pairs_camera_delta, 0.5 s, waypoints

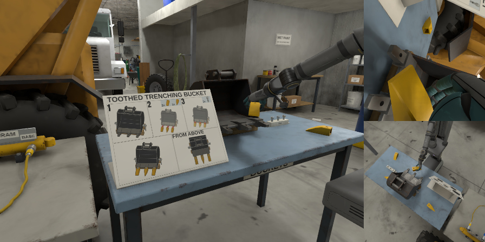R 326 -61 951, 21 48 85, -96 -7 27, 38, tips 15 14 105, 18 65 105, 4 65 105. Base. Camera 378, 0 -96 -27

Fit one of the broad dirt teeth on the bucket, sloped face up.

position x=-43 y=+39 z=-34 rotation rx=+0.2 ry=-22.6 rz=-6.1 grip=-15 thumb thumb_x=-2 thumb_y=+37 thumb_z=-14 index index_x=-1 index_y=-26 index_z=-8 middle middle_x=+0 middle_y=-14 middle_z=-4 | base forward=+0 left=+0 turn_left=+0.0
